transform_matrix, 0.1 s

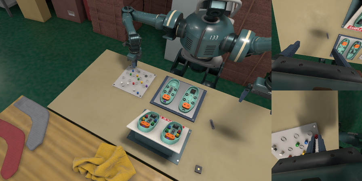R 302 -346 28, -1 0 -100, -100 -3 1, 10. L 471 342 271, -1 -1 -100, 0 -100 1, 110. Base. Camera 1094 148 897, -54 -33 -77, -52 86 -1
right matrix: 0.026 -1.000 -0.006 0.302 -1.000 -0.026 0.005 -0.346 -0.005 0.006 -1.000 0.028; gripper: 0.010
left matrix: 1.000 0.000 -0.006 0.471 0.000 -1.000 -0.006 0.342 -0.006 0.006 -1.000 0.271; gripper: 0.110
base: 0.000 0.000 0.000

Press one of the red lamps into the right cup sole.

right matrix: 0.026 -1.000 -0.006 0.303 -1.000 -0.026 0.005 -0.339 -0.005 0.006 -1.000 0.052; gripper: 0.000
